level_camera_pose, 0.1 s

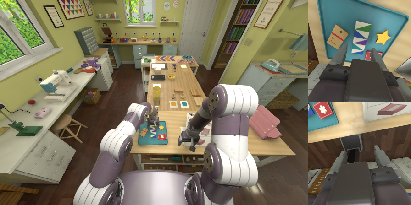R 213 671 297, 0 100 0, 100 0 0, 85. L -8 799 497, -1 100 -1, 100 1 8, 72. Base. Camera 873, 0 70 72, 100 0 0
R553668324500600500600500500085 L498700374499600499600501508072 B500500500

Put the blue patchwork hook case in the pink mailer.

L498699375
